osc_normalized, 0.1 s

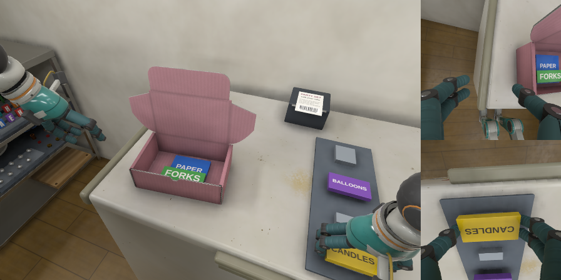R 449 -347 815, 18 -1 -98, 4 100 0, 85, tips 0 -54 145, 12 48 146, -12 48 147. L 498 256 899, 32 -21 -92, 2 -97 23, 66, tips 0 42 146, 12 -41 147, -12 -41 146. Base. Camera 193 -158 1269, 70 24 -68, 32 -95 0

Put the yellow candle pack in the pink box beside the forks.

[-0.006, -0.002, 0.018, 0.000, 0.000, 0.000, -0.10, 0.000, 0.000, 0.000, 0.000, 0.000, 0.000, 0.000, 0.000, 0.000, 0.000, 0.000, 0.000, 0.000, 0.000, 0.000, -0.05, 0.000, 0.000, 0.000, 0.000, 0.000, 0.000, 0.000, 0.000, 0.000, 0.000, 0.000, 0.000]
